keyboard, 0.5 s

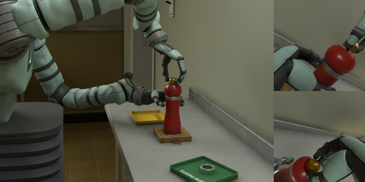R 112 237 1179, 0 100 0, 77 0 -64, 28, tips 13 19 104, 20 60 106, 5 59 105. L 110 317 1187, 42 12 -90, -90 0 -43, 54, tips 13 -6 104, 20 -72 106, 5 -73 105. Base. Camera 428, 0 23 97, 100 0 0

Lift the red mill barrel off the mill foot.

R> e12
